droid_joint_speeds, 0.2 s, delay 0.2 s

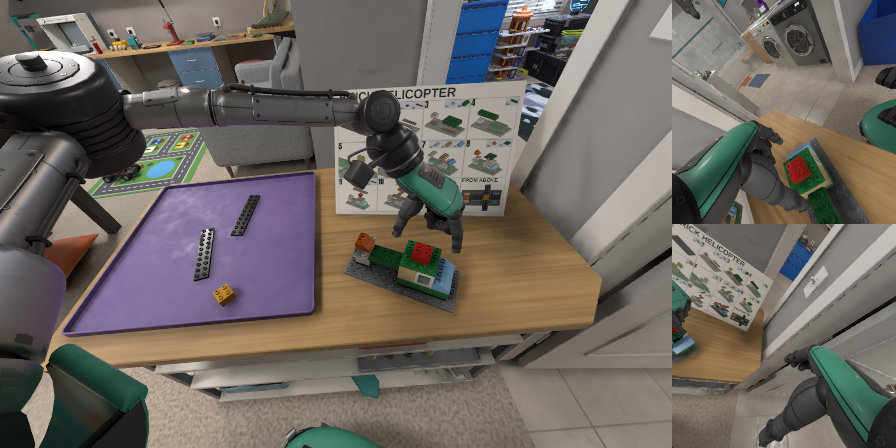R joints 76 79 -13 129 -89 107 -137, 390 -303 357, 0 0 -100, 100 -1 0, 96, tips 15 -12 123, 21 106 124, 4 106 125, -13 107 122, -28 104 102. L joints 117 38 -108 99 127 -51 -48, 485 11 128, 0 -1 -100, 9 100 -1, 58, tips 15 3 125, 15 -96 126, 6 -43 74, -10 -40 66, -21 -39 60. Torso joints 167. Base. Camera 180 32 460, 63 30 -71, 36 -93 -8

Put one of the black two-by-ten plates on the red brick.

[0.00, 0.00, 0.00, 0.00, 0.00, 0.00, 0.00, 0.00, 0.000, 0.000, 0.000, 0.000, 0.000, 0.000, 0.000, 0.000, 0.000, 0.000, 0.000, 0.000, 0.000, 0.000, 0.000, 0.00, 0.00, 0.00, 0.00, 0.00, 0.00, 0.00, 0.26, 0.000, 0.000, 0.000, 0.000, 0.000, 0.000, 0.000, 0.000, 0.000, 0.000, 0.000, 0.000, 0.000, 0.000, 0.000, 0.000, 0.000, 0.000, 0.00]
